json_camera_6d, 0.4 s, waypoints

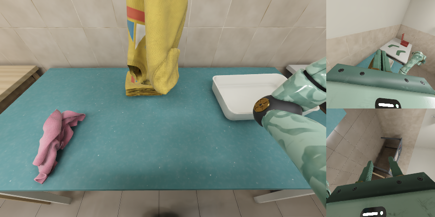R 525 -2 116, 66 75 2, 53 -44 -72, 45. L -30 -398 112, 85 -27 45, 50 65 -57, 2. Base. Head 0 49. Camera 489, 0 -66 -75
{"right": {"position": [0.525, -0.002, 0.116], "rotation": [0.536, -0.484, 0.691, 0.531, -0.443, -0.722], "gripper": 0.045}, "left": {"position": [-0.030, -0.398, 0.112], "rotation": [0.144, -0.710, -0.690, 0.503, 0.652, -0.566], "gripper": 0.002}, "base": [0.000, 0.000, 0.000], "head": [-0.001, 0.851]}

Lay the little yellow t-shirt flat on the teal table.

{"right": {"position": [0.515, -0.045, 0.069], "rotation": [0.619, -0.511, 0.596, 0.146, -0.671, -0.727], "gripper": 0.045}, "left": {"position": [-0.030, -0.398, 0.112], "rotation": [0.143, -0.710, -0.690, 0.504, 0.652, -0.566], "gripper": 0.003}, "base": [0.000, 0.000, 0.000], "head": [-0.002, 0.851]}
